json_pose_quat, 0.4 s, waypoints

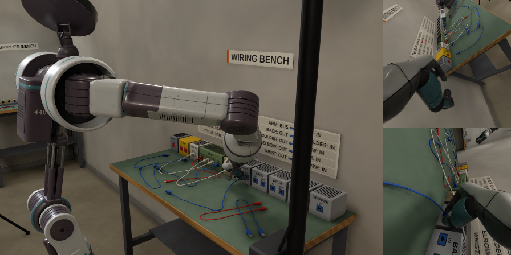R 753 -159 53, 69 0 -73, 1 100 1, 2, tips 22 43 153, 24 75 155, 9 56 80. L 654 752 206, 37 10 -92, -27 96 -1, 15, tips 25 -34 133, 26 -83 135, 8 -54 93. Base. Camera -370 -1276 739, 58 77 -27, 80 -60 -2
{"right": {"position": [0.753, -0.159, 0.053], "rotation": [0.370, 0.009, 0.929, 0.004], "gripper": 0.002, "thumb": [0.022, 0.043, 0.153], "index": [0.024, 0.075, 0.155], "middle": [0.009, 0.056, 0.080]}, "left": {"position": [0.654, 0.752, 0.206], "rotation": [0.194, -0.135, 0.971, 0.024], "gripper": 0.015, "thumb": [0.025, -0.034, 0.133], "index": [0.026, -0.083, 0.135], "middle": [0.008, -0.054, 0.093]}, "base": [0.000, 0.000, 0.000]}

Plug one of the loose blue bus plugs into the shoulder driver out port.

{"right": {"position": [0.758, -0.160, 0.053], "rotation": [0.372, 0.008, 0.928, 0.007], "gripper": 0.000, "thumb": [0.023, 0.049, 0.151], "index": [0.025, 0.070, 0.154], "middle": [0.009, 0.056, 0.079]}, "left": {"position": [0.655, 0.753, 0.207], "rotation": [0.196, -0.132, 0.971, 0.025], "thumb": [0.025, -0.033, 0.134], "middle": [0.009, -0.054, 0.092]}, "base": [0.000, -0.001, -0.001]}
